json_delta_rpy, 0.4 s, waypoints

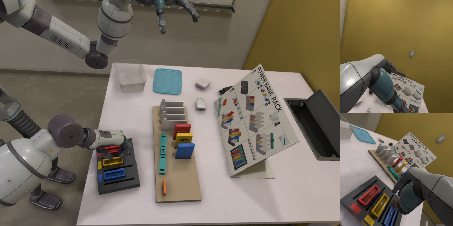R 617 -111 122, 10 -4 -99, 80 60 6, 20, tips 22 39 152, 33 79 154, 9 79 153. L 750 288 495, 64 -55 -53, -73 -64 -22, 119, tips 21 14 152, 30 -130 154, 6 -130 154. Base. Camera 845 -520 876, -7 67 -74, 97 20 10

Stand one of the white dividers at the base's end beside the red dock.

{"right": {"position": {"x": 35.6, "y": 92.2, "z": 23.6}, "rotation": {"roll": -4.7, "pitch": -3.3, "yaw": 17.2}, "grip": 0.10, "thumb": {"thumb_x": 0.1, "thumb_y": 6.7, "thumb_z": -1.3}, "index": {"index_x": -0.2, "index_y": -6.5, "index_z": -0.7}, "middle": {"middle_x": 0.0, "middle_y": -6.2, "middle_z": -0.9}}, "left": {"position": {"x": 1.6, "y": 0.0, "z": -2.1}, "rotation": {"roll": -0.1, "pitch": 0.1, "yaw": -0.1}}, "base": {"forward": 0.2, "left": 0.0, "turn_left": 0.0}}
